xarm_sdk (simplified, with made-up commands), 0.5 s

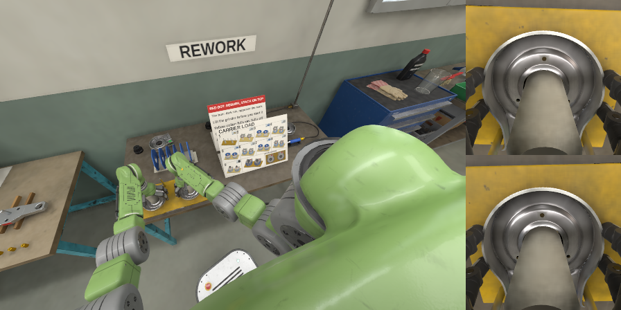R 542 -69 38, -1 1 -100, 29 96 0, 111, tips 19 -64 147, 18 63 147, -18 65 147, -18 -65 147. L 599 111 38, -1 0 -100, 29 96 0, 112, tips 19 64 147, 18 -64 147, -18 -64 147, -18 64 147. Base. Camera 97 -42 852, 49 -35 -80, -57 -82 0
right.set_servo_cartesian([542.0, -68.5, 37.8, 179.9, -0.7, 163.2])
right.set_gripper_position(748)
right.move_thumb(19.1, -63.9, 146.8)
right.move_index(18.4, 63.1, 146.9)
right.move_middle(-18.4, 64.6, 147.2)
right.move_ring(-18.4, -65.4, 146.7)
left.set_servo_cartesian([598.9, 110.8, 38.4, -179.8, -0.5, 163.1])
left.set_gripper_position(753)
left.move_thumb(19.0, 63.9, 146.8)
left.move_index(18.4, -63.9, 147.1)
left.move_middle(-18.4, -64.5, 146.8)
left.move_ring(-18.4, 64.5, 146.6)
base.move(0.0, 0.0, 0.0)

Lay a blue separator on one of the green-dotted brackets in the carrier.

right.set_servo_cartesian([542.2, -69.0, 108.8, 179.7, -0.6, 163.1])
right.set_gripper_position(843)
right.move_thumb(19.0, -70.6, 146.9)
right.move_index(18.4, 70.5, 146.9)
right.move_middle(-18.4, 71.0, 147.2)
right.move_ring(-18.4, -70.9, 146.7)
left.set_servo_cartesian([598.5, 110.4, 109.5, -179.9, -0.4, 163.1])
left.set_gripper_position(841)
left.move_thumb(18.9, 70.6, 146.9)
left.move_index(18.4, -70.3, 147.2)
left.move_middle(-18.4, -70.9, 146.9)
left.move_ring(-18.4, 70.3, 146.7)
base.move(-0.1, 0.0, 0.0)
